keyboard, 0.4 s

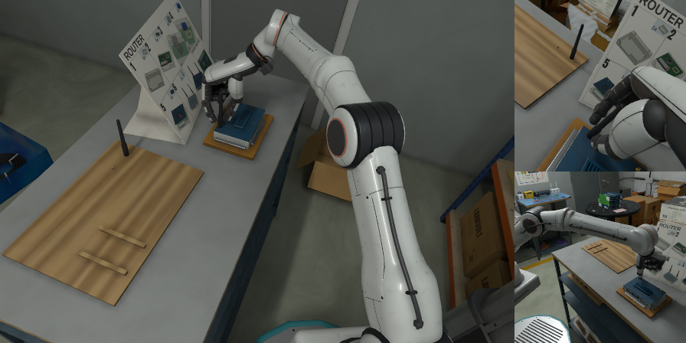R -40 636 774, -3 99 -15, -98 -1 17, 5, tips 13 46 177, 31 82 179, 9 64 99, -14 58 88, -30 58 79. Camera 726, 8 74 67, 99 -11 0

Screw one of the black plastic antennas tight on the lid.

> x5 thumb 7 12 -1 index -4 -12 -2
